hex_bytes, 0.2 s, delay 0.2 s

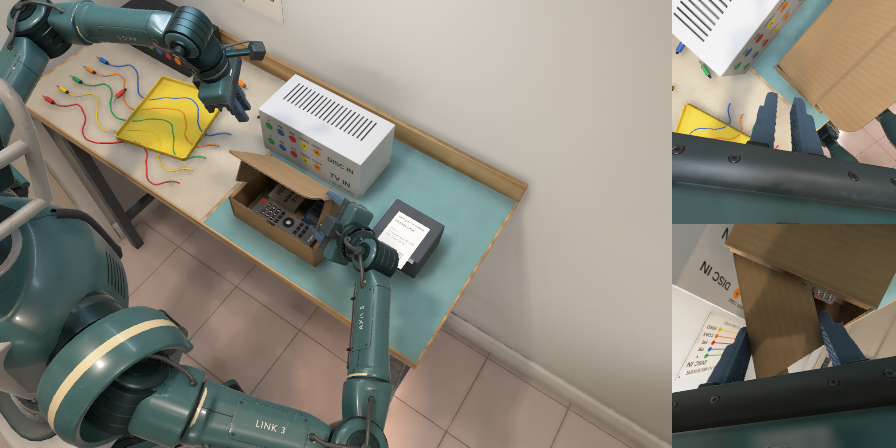R -16 876 569, -43 49 76, -45 61 -65, 67. L -173 741 716, 26 96 12, -8 15 -99, 16. Base. Camera 1002, 1 85 53, 100 -1 0

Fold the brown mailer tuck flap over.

80080080080080080070593E88D85B75576E9807EA800800800
